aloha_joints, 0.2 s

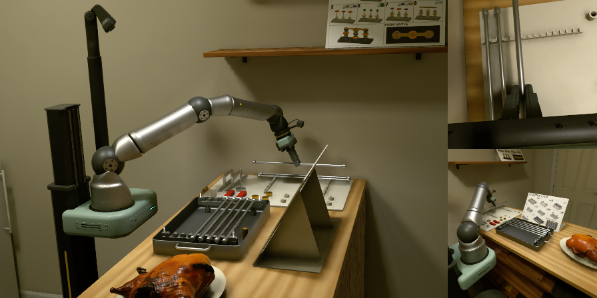R joints -37 61 22 48 -43 61 64, 625 502 98, 43 0 -90, -3 -100 -1, 9. Torso joints 497. Base. Camera 1052 -1711 690, -31 92 -23, 95 31 -4
[-0.652, 1.061, 0.379, 0.831, -0.752, 1.065, 1.126, 0.08, 0.497, 0.000, 0.000, 0.000]

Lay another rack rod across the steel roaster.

[-0.621, 0.909, 0.355, 1.059, -0.742, 1.053, 1.289, 0.00, 0.497, 0.000, 0.000, 0.000]
